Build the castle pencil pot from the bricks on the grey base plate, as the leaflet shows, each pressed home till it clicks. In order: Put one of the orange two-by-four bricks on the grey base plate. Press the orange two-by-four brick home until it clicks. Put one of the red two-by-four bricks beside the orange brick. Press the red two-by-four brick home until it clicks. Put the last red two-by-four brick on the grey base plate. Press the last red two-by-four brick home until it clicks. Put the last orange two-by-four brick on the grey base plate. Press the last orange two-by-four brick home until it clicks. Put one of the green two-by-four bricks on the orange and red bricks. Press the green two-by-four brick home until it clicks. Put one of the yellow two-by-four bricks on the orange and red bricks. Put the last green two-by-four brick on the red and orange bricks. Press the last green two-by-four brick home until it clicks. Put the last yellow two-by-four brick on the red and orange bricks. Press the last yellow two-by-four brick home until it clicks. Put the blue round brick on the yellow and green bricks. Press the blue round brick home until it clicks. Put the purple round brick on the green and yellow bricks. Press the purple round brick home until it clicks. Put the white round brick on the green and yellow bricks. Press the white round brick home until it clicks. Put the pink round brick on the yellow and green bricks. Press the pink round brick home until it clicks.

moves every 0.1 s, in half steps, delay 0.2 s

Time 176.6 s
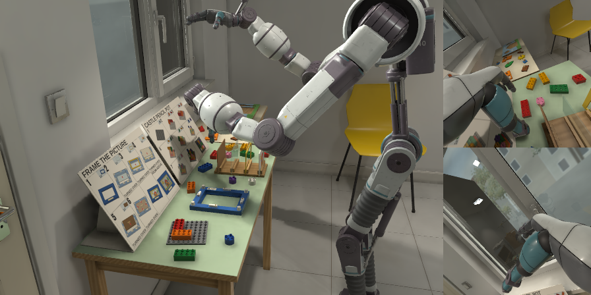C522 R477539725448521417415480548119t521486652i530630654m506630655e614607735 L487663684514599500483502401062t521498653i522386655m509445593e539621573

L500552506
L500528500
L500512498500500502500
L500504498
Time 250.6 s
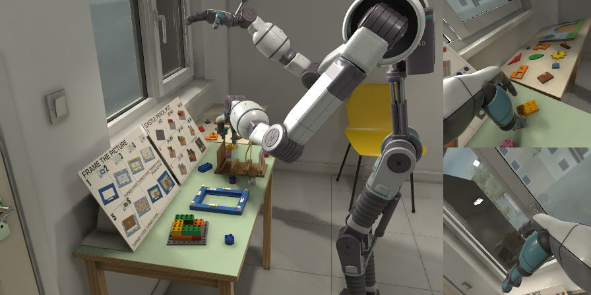C522 R477538725448521417415480548119t521486652i530630654m506630655e614607735 L504677708510599514563504422038t521482653i522402655m509446593e549629570

hold
hold
L500500500
hold
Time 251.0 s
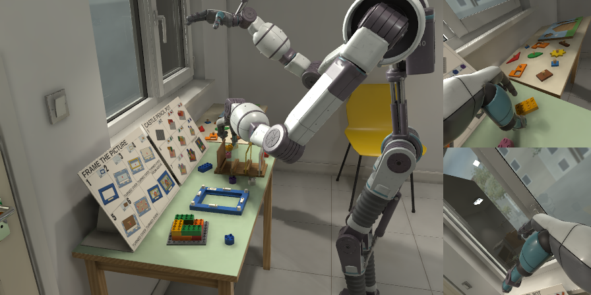C522 R477539725448521417415480548119t521486652i530630654m506630655e614607735 L504678708511598514563504422038t521482653i522402655m509446593e549629570

L500506500t500496500i500504500
L502514502t500493500i500507500
L502524502t500490500i500510500
L502528502500502500500t500489500i501511500
L500526500t500490500i501511500
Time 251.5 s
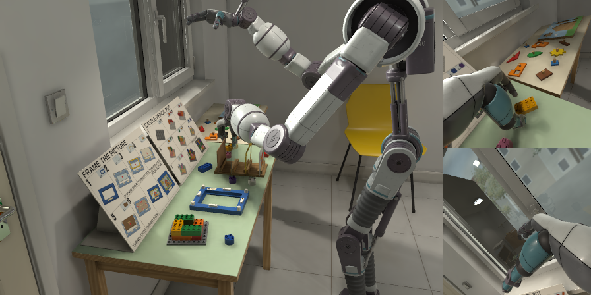C522 R477539725448521417415480548119t521486652i530630654m506630655e614607735 L505680709511598514563504422029t521477653i522409655m509446593e550630570

L500518500t500490500i501506500
L500512498t500492500i501506500
L500506498t500501500i500502500
Lt501493498i502512497m500500498
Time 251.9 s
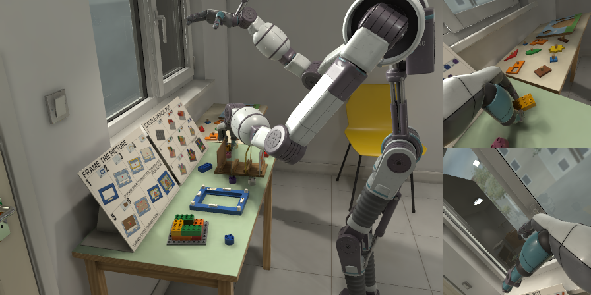C522 R477538725448521417415480548119t521486652i530630654m506630655e614607735 L505684709511598514562504422014t522466654i523417655m509446593e551630571

Lt501483494i503522493m500501496
Lt502479493i504523492
Lt502478494m500500496
Lt502477494i504523493m500500496
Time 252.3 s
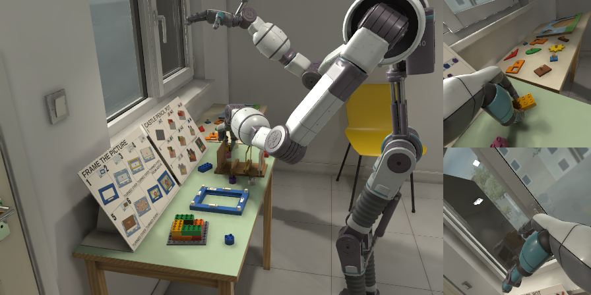C522 R477539725448521417415481548119t521486652i530630654m506630655e614607735 L505685709511598514562504422012t522466653i523421654m509446590e551631571

Lt502476493i503524492m500500496
Lm500500496
Lt503477494i504523493m500500496
L500490500t503479494i504521493m500500496
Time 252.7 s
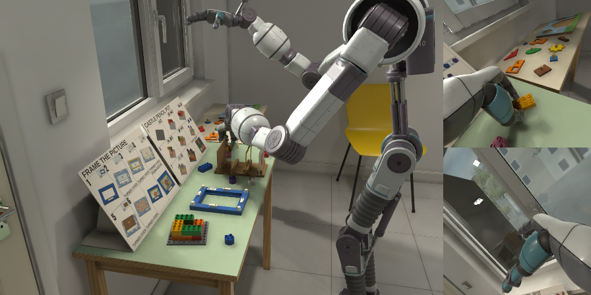C522 R477538725448521417415480548119t521486652i530630654m506630655e614607735 L505685709511598514562504422012t521466653i523421655m509446585e551631571

L500468500500498500500
L498434494500494502500t503481495i502520494m500499497
L497400482500490502500t503482495i502519494e481484479
L496386464500488500500i502518494m500499498
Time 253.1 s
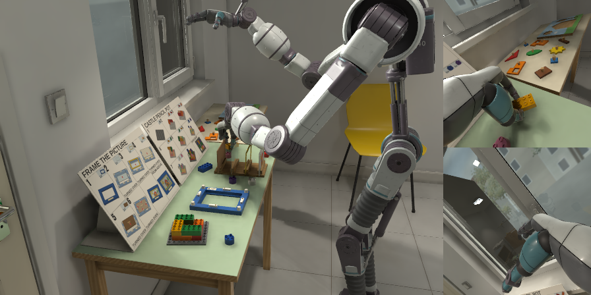C522 R477539725448521417415480548119t521486652i530630654m506630655e614607735 L504678708510599514563504423013t521466653i524421655m509446581e550630570

L493386444500486498500i502518495m500499499
L490402422500486498500t502483496i502517495m500499499
L487416403498486500500
L484432391498486500500
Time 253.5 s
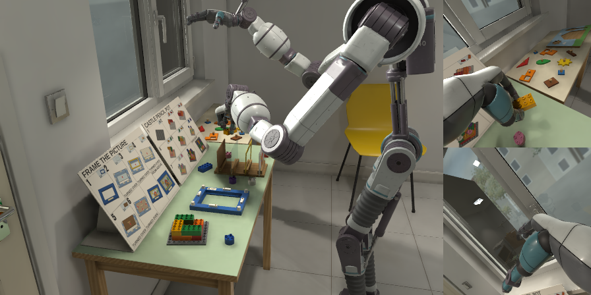C522 R477539725448521417415481548119t521486652i530630654m506630655e614607735 L503656697508598516571505429013t522466653i523420655m509445579e547627560

L484446381498486498500
L483458377498486498500t502484496i502516495e502476396
L481468373500486498500e508472389
L481478371500486498500e516470389
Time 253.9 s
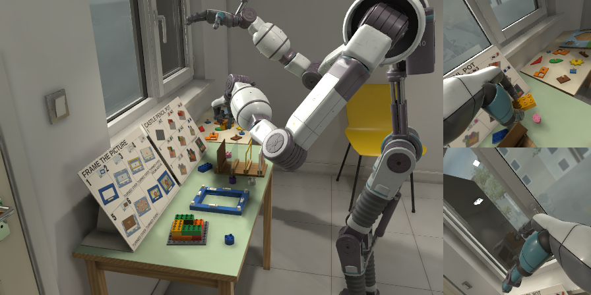C522 R477539725448521417415480548119t521486652i530630654m506630655e614607735 L498644674506598516578505437014t522467653i523420655m509444579e546623541

L481486369498484498500e524466389
L481488369498484498500
L481492369498486500500
L483500369498486500500
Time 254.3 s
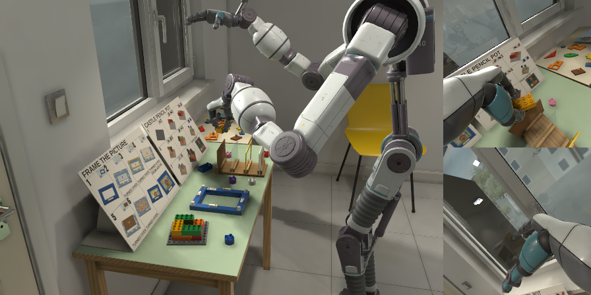C522 R477538725448521417415480548119t521486652i530630654m506630655e614607735 L494640647505598517584505446014t522467653i523421655m509444579e550616518

L483500369500486500500
L481498369500486498500
L481500371498486498500
L481500371498484500500
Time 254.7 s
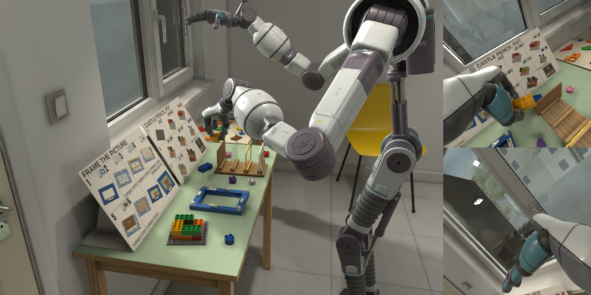C522 R477538725448521417415480548119t521486652i530630654m506630655e614607735 L489640620503598517589505455014t522467653i523421655m509444579e558605494

L481500371500484500500e539406404
L481498379500486500500
L484498391498488500500
L485498399498488500500
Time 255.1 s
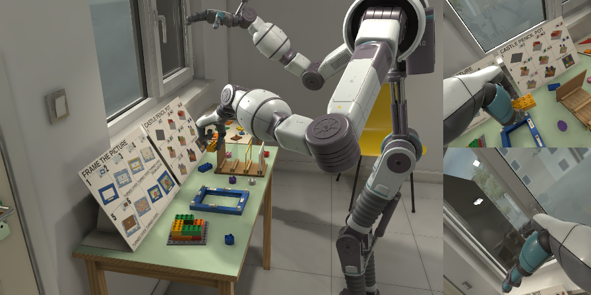C522 R477539725448521417415481548119t521486652i530630654m506630655e614607735 L484640594502598518593505465014t522467653i523421655m509444579e566587474

L485502405500490500500e540438454
L487506409500490500500e561494471
L487508407500488500500e577540486
L486516391498486498500e579538486
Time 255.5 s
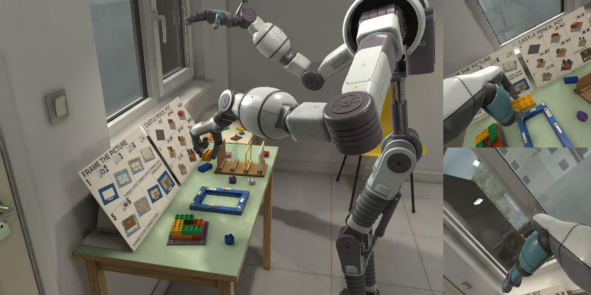C522 R477538725448521417415480548119t521486652i530630654m506630655e614607735 L481640574500598518596505472014t522467653i523421655m509444579e575575464

L481524379498486500500e569516484
L481536377498486500500
L482550383500486500500
L484570395500484500500
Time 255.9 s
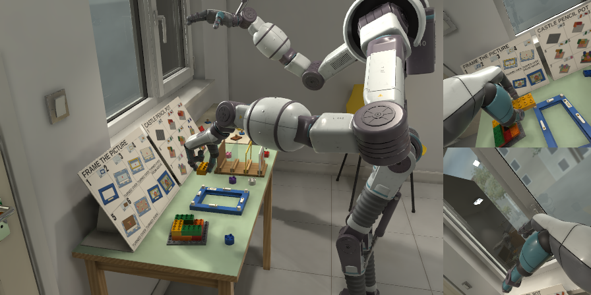C522 R477538725448521417415480548119t521486652i530630654m506630655e614607735 L477645550499598517598505481014t522467653i523421655m509444579e590580460

L487588413498484500500
L493596440498486500500
L494588466498488502500
L497568488
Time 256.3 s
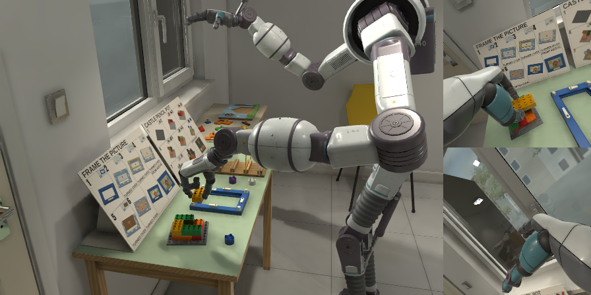C522 R477538725448521417415480548119t521486652i530630654m506630655e614607735 L473661532498598517600504492014t522467653i523421655m509444579e597586461

L500540500e501522512
L500518502
hold
L500502500
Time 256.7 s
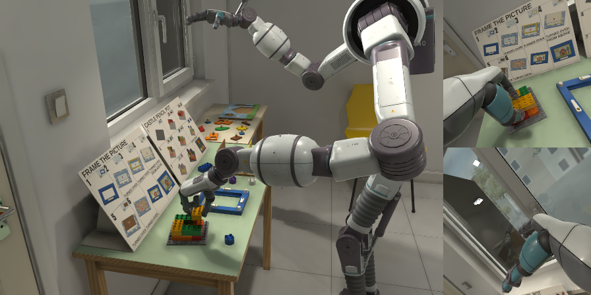C522 R477539725448521417415480548119t521486652i530630654m506630655e614607735 L473671530497598517600504494014t522467653i523421655m509444579e598592464

hold
hold
hold
L502506500500496500500
L504512500500494500500
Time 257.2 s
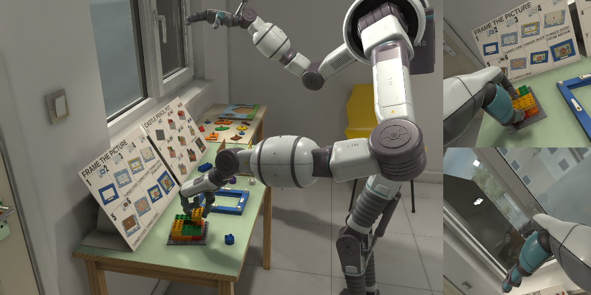C522 R477539725448521417415480548119t521486652i530630654m506630655e614607735 L473671530496599517600505495014t522467653i523421655m509444579e599592464

L504518500
L500518500
L500518498t503483496
L500516496
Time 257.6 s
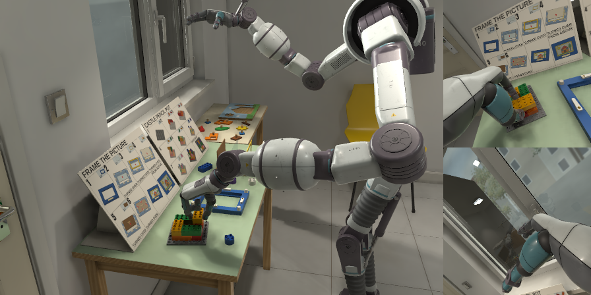C522 R477538725448521417415480548119t521486652i530630654m506630655e614607735 L474674530496599517600505497014t522467653i523421655m509444579e600595466

L498512496
L496510498
L498508500
L500508500
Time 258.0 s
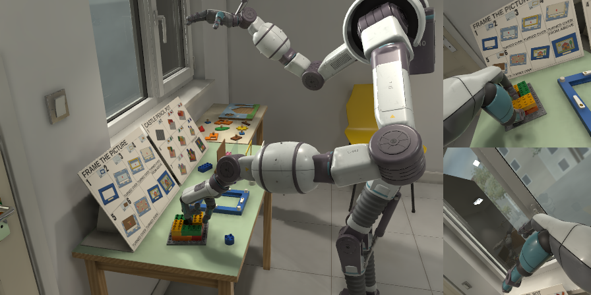C522 R477538725448521417415480548119t521486652i530630654m506630655e614607735 L473677529496599517600505497014t522467653i523421655m509444579e600596466

L500508500
L500508500
L500508500
L500508500
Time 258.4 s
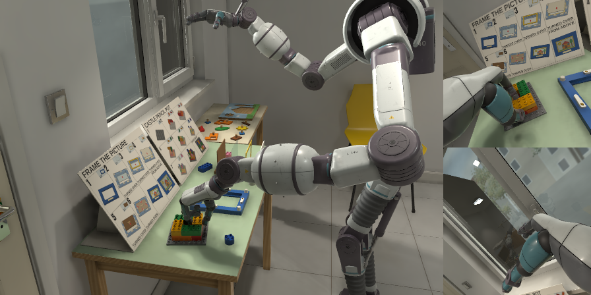C522 R477538725448521417415480548119t521486652i530630654m506630655e614607735 L473679529496598517600505497014t522467653i523421655m509444579e600597467

L500508500
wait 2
L500504500t501491498i501508498
L500500500t500499500i500500501
L500500500t500501500i500499500
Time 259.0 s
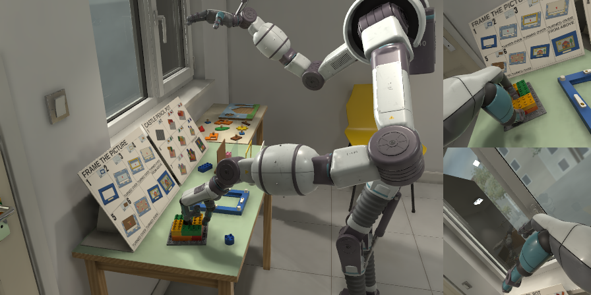C522 R477539725448521417415480548119t521486652i530630654m506630655e614607735 L473679529496598517600505497014t522467653i523421655m509444579e599597467

L500496500
L500486500t500501500i500500499
L500474500i500499500
L502466502500500498500t500505500i499495500m500500501
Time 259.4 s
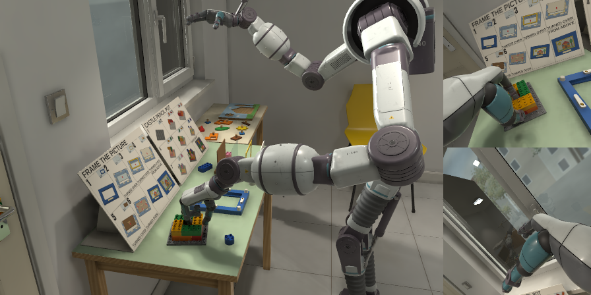C522 R477539725448521417415480548119t521486652i530630654m506630655e614607735 L473678529496599517600505497017t522469653i523419655m509444579e600597467

L508468504500500496500t500506500i499492500m500501506
L521478511499502488500t500504500m500502509
L533492516501504482500m500502509
L531500516501504482500m500500507
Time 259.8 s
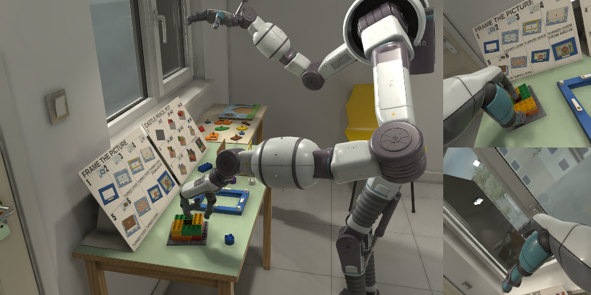C522 R477538725448521417415480548119t521486652i530630654m506630655e614607735 L476671531501599516600499496025t522474653i522411655m509446586e599592464

L525508511499502486500i500499500m500499505e483476491
L514514505500500492500m500500503
L504518502500500496500m500500502
L500526500
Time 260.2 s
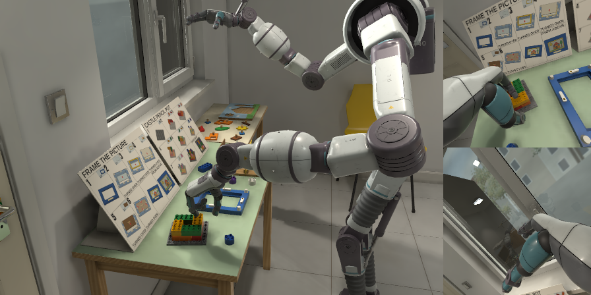C522 R477538725448521417415480548119t521486652i530630654m506630655e614607735 L481673533509598516600492495025t522474653i522410655m509446591e596588463

L498530500
L504540500
L506546500i499496501
L506542500i499494502
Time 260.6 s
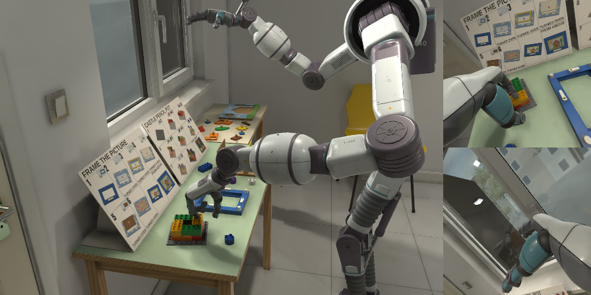C522 R478538725448521417415480548119t521486652i530630654m506630655e614607735 L480675533507598516600493495023t522474653i523415653m509446592e596590464

L508536500i499492502
L510516499i499490503
L508494500i498489503
L504476502i498490502
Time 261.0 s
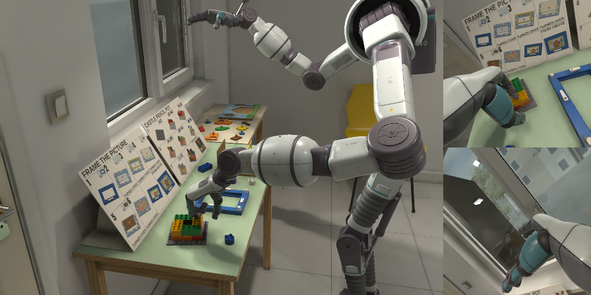C522 R478539725448521417415481548119t521486652i530630654m506630655e614607735 L480675533506598516600495495023t522474653i523414654m509446592e597591464

L498466502
L498472502
Li501504499
Li501506499
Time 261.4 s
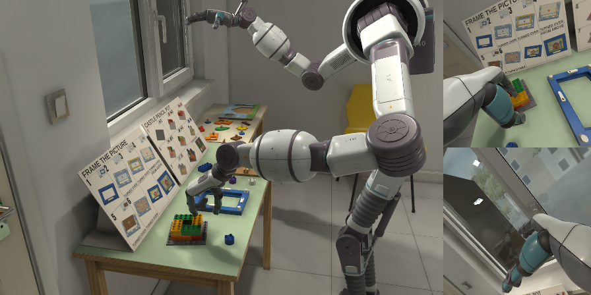C522 R477538725448521417415480548119t521486652i530630654m506630655e614607735 L481670533509598516600492495028t522474653i521404656m509446592e596587462

hold
hold
L500500498
L504500496500496500500t500504500i500497500
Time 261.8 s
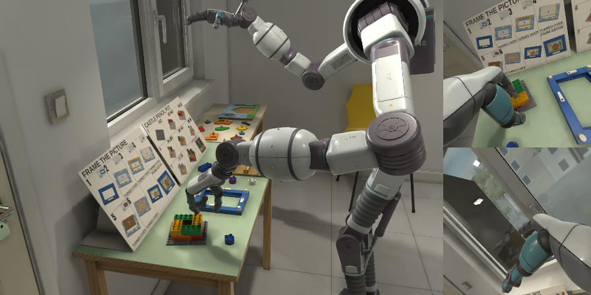C522 R477538725448521417415480548119t521486652i530630654m506630655e614607735 L481670533510598516599491495026t522474653i522410655m509446592e596587462

L508502492500490500500t500507500i500493500
L517502485502476500500t500508500i500492500
L525498479506460504500i499495500
L537498474506448506500
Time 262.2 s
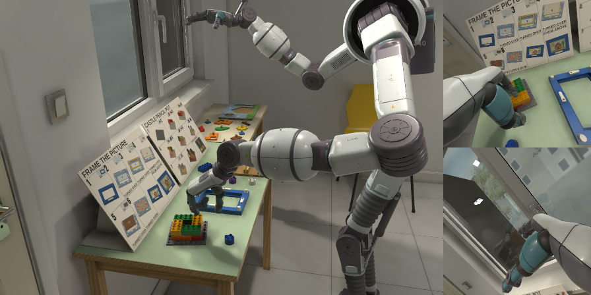C522 R477538725448521417415480548119t521486652i530630654m506630655e614607735 L482670531508598518600491503034t522479653i522404655m509446592e600590463

L541500472507444510500
L541500472505444510500e591580553
L539502472503444510500e579576560
L537504474503444510500e574576568
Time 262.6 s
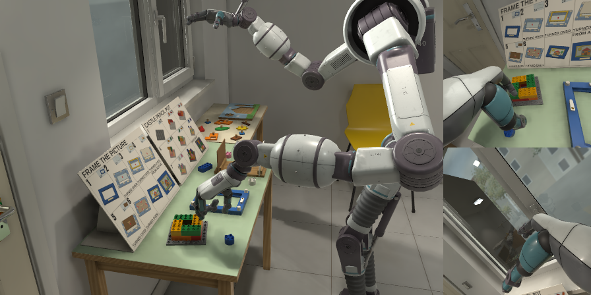C522 R477538725448521417415480548119t521486652i530630654m506630655e614607735 L489669525495597524592495540038t522482653i521402655m509446592e619606471

L539508476501444510500e568578578
L539510478501442510500e561576585
L537512478499442510500
L531520482499446510500
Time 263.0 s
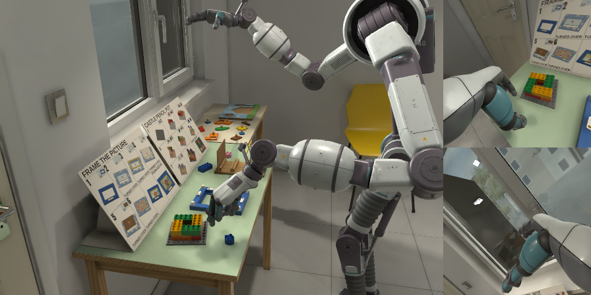C522 R477538725448521417415480548119t521486652i530630654m506630655e614607735 L496670520479595521569499572038t522482653i521402655m509446592e634621485

L519526489497452510500
L512530495496464506500
L504530498e500524536
L500524500498494500500e499506510
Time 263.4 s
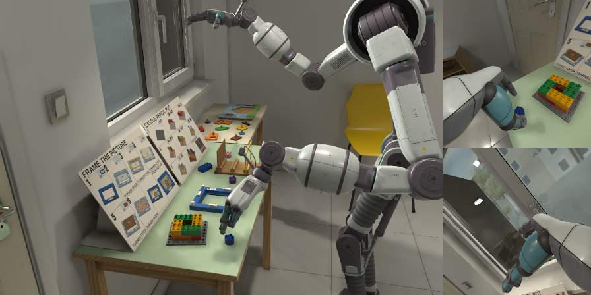C522 R477538725448521417415480548119t521486652i530630654m506630655e614607735 L500674517467594512542503591038t522482653i521402655m509446592e640633503

L500514500
L500504500
hold
hold
